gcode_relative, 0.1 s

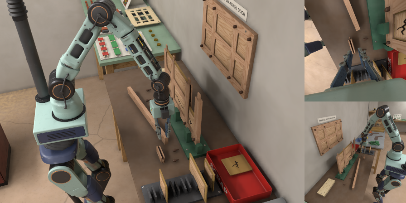R 429 -132 922, 0 -3 -100, 100 6 0, 24. Base. Camera 199 -1180 1953, 14 77 -62, 98 -21 -5

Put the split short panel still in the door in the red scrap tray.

G91 G1 X10.5 Y6.5 Z21.0
